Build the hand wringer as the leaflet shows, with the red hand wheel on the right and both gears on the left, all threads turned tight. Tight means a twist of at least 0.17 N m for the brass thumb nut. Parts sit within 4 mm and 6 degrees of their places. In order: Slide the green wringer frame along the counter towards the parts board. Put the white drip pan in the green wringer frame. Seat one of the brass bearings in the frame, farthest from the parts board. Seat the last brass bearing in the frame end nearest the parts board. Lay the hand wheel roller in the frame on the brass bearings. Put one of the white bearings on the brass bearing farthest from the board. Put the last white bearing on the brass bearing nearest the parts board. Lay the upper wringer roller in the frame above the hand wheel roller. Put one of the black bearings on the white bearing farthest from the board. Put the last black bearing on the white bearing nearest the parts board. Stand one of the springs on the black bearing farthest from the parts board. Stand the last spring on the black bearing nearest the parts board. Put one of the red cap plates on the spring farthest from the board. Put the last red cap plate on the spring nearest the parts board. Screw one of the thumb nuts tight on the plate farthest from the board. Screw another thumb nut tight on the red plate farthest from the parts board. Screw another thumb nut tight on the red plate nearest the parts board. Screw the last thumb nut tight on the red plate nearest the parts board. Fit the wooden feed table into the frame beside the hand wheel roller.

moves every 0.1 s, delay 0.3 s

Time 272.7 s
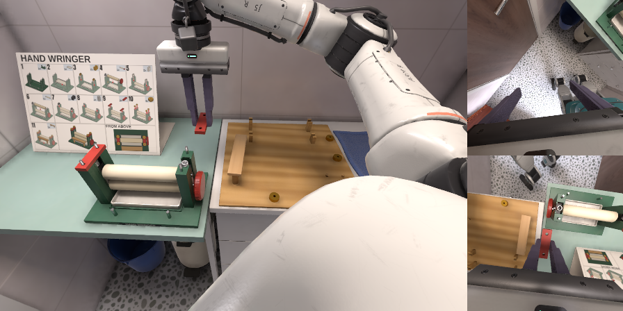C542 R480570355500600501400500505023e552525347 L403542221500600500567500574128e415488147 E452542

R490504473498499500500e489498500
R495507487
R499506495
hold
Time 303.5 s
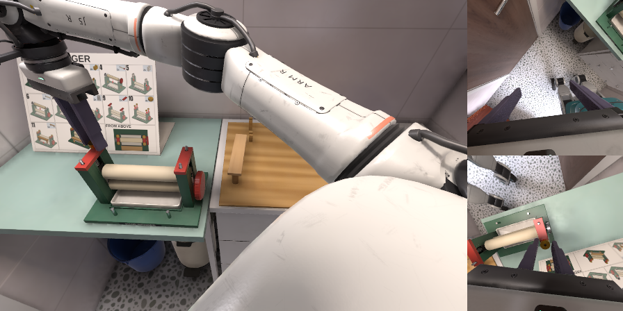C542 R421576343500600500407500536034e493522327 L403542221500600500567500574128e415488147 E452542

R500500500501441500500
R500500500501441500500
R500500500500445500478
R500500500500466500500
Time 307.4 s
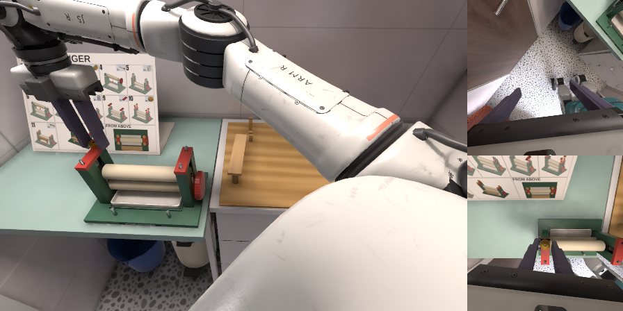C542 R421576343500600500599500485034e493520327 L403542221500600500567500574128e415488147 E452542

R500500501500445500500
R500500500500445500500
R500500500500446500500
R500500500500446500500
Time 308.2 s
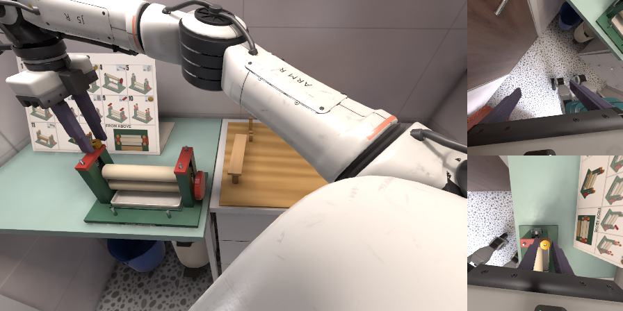C542 R420576343500600500509500600034e493521327 L403542221500600500567500574128e415488147 E452542

R500500500500446500500
R500500500500446500500
R500500500500446500500
R500500500500445500500
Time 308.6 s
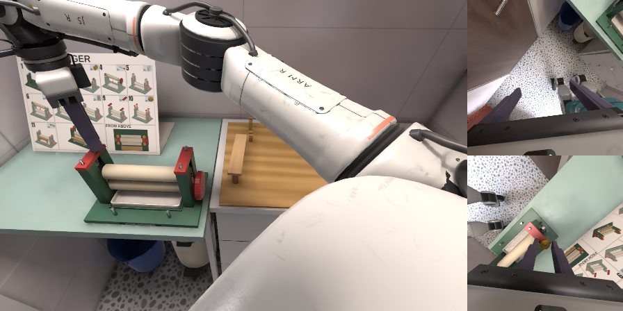C542 R420576343500600500433500575034e493522327 L403542221500600500567500574128e415488147 E452542

R500500500500445500500
R500500500500446500500
R500500500500446500500
R500500500500446500500
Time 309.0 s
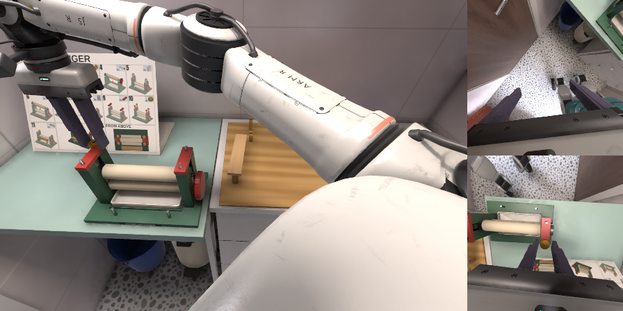C542 R420576343500600500400500502034e493522327 L403542221500600500567500574128e415488147 E452542

R500500500500446500500
R500500500501449500478
R500500500501468500500
R500500500500489500500
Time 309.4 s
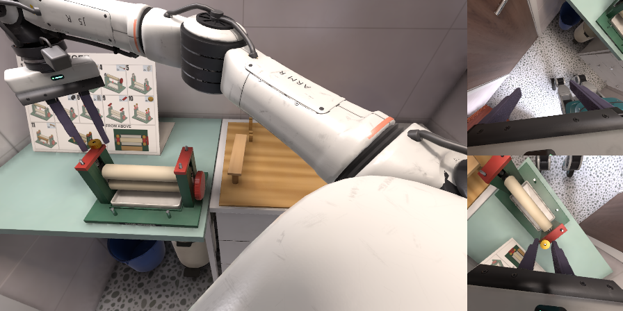C542 R420576343500600500430499429034e493522327 L403542221500600500567500574128e415488147 E452542

hold
R500500500500500500500
hold
hold
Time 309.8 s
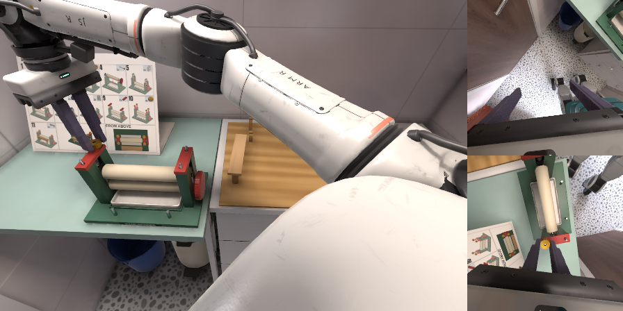C542 R420576343500600500462500408024e493523327 L403542221500600500567500574128e415488147 E452542

hold
R500500500500523500500
R500500500500547500500
R500500500500556500500
R500500500500556500500
R500500500500556500500
R500500500499557500500
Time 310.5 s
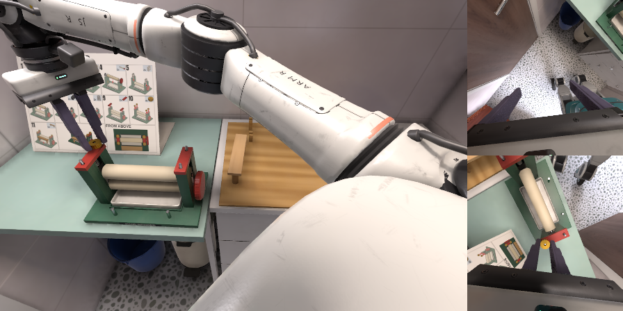C542 R420576343500600500433500426024e493523327 L403542221500600500567500574128e415488147 E452542

R500500500499557500500e500496499
R500500500500556500500
R500500500500556500500
R500500500500557500500
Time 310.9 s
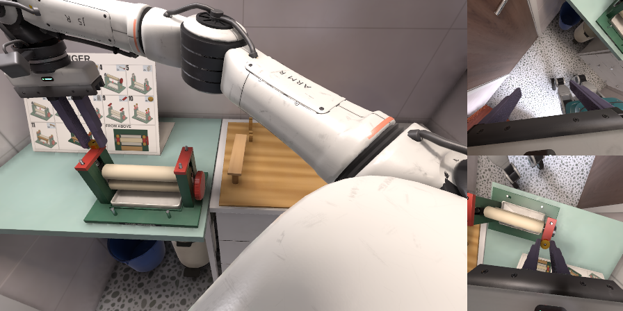C542 R420576343500600500400500501024e492522327 L403542221500600500567500574128e415488147 E452542

R499500500500557500500
R499500500500556500500
R499500500500556500500
R499500500500556500500
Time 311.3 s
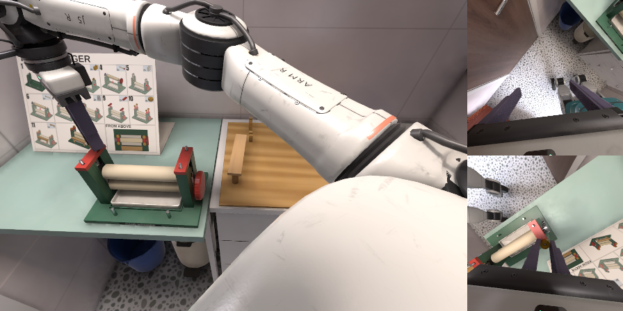C542 R421576343500600500435500576024e493521327 L403542221500600500567500574128e415488147 E452542

R499500500500557500500
R499500500500557500500
R499500501500556500500
R499500501500556501500
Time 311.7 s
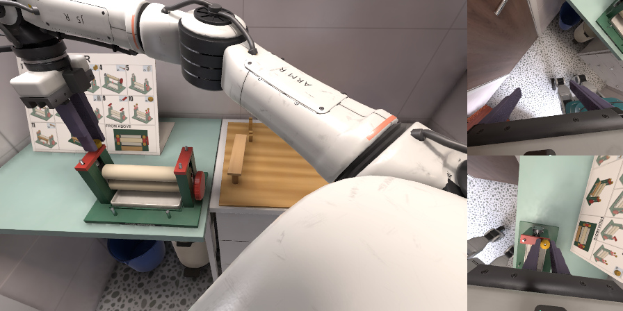C542 R421576343500600500513500599024e492521326 L403542221500600500567500574128e414488147 E452542

R500500500500557500500
R500500499500557500500
R500500499500557500500
R500500499500554500500
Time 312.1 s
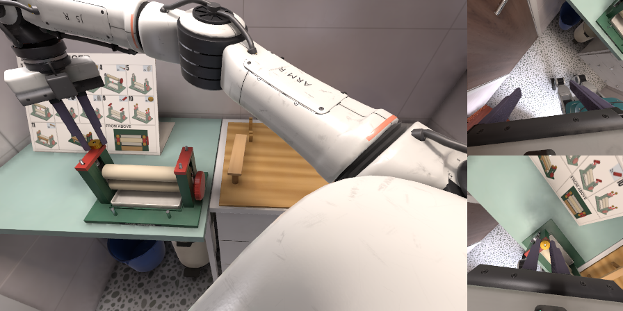C542 R420576343500600500583500556023e493521326 L403542221500600500567500574128e415488147 E452542

R500500501500478500500
R500500501
hold
hold
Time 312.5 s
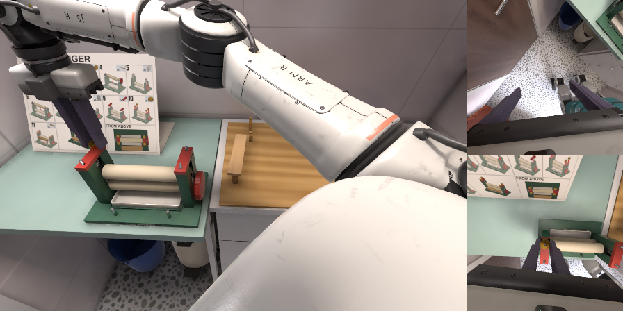C542 R421576343500600500597500477025e493520327 L403542221500600500567500574128e415488147 E452542

R500500500500501500500
R500500500500508500500
R500500500500521500500
R500500500500532500500
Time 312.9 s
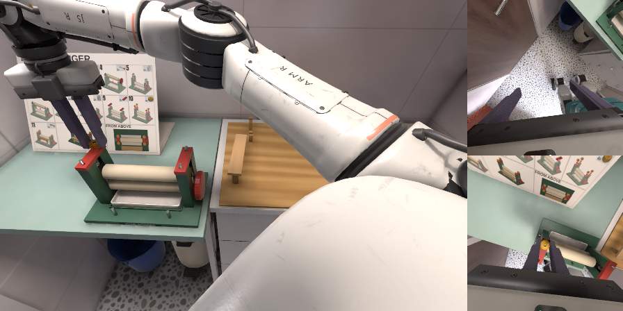C542 R421576343500600500599500516022e493520326 L403542221500600500567500574128e415488147 E452542

R500500500500535500500
R500500500500527500500
R500500500500513500500
R500500500500504500510
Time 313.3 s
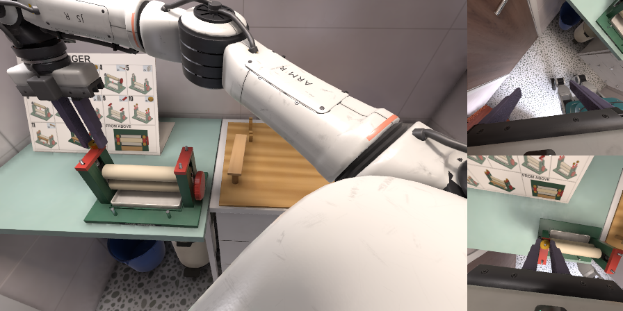C542 R421576343500600500599500490024e493520326 L403542221500600500567500574128e415488147 E452542

R500500500500501500509
hold
hold
hold
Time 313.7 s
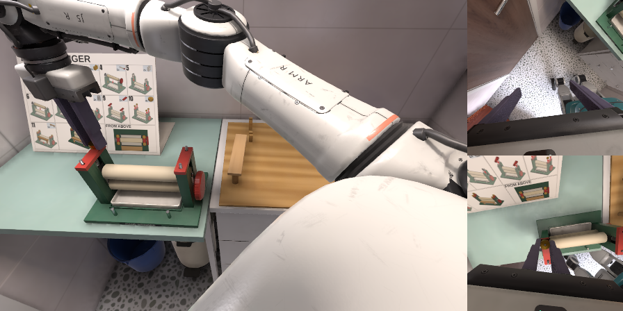C542 R421576343500600500594500466024e493520326 L403542221500600500567500574128e415488147 E452542

hold
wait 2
R500491500
R500480500
R501467500500499500500
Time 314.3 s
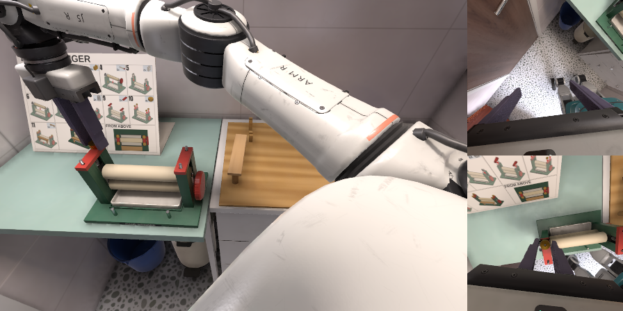C542 R421576343500600500594500466033e493520326 L403542221500600500567500574128e415488147 E452542

R504459499500498500500
R511459499500495500500
R520468499500492500503
R530484499500487500500
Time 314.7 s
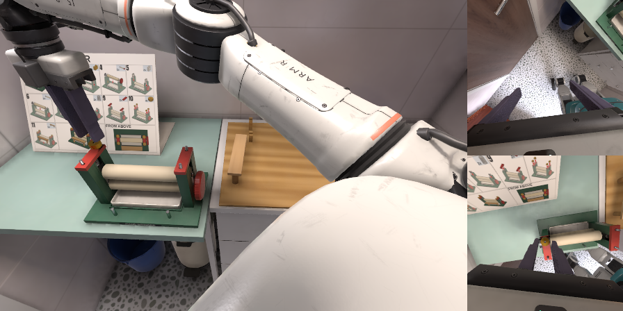C542 R421568343500600500594500466033e492516324 L403542221500600500567500574128e415488147 E452542

R539498498500483500500
R545509498499481500500
R547514498499481499500
R547517497499480499500
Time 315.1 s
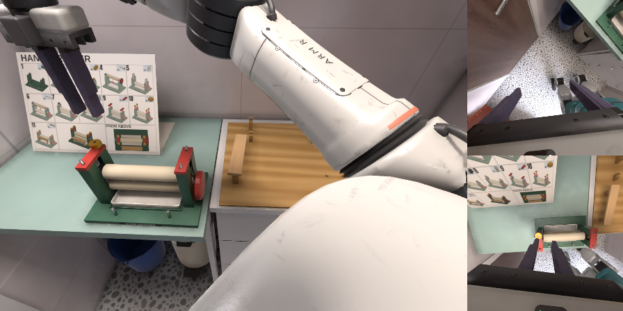C542 R429555343500600501598501478033e499510328 L403542221500600500567500574128e415488147 E452542

R547518497499479499500
R548517497499480499500
R548517497499480499500
R547517497499479499500
